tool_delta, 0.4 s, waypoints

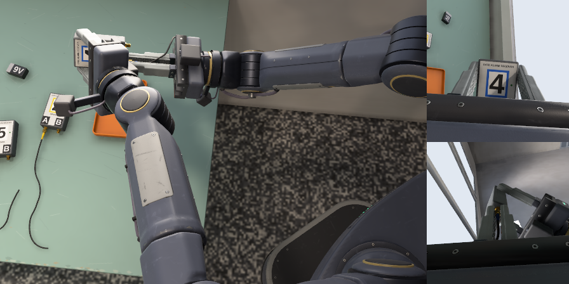R -145 696 407, -97 -23 -4, 7 -14 -99, 7. L -223 660 407, -56 40 72, 16 -81 57, 54. Camera 975, 0 94 34, 100 0 0

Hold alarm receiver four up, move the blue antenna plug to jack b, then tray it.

R500501500500500489518 L500500501500500500490
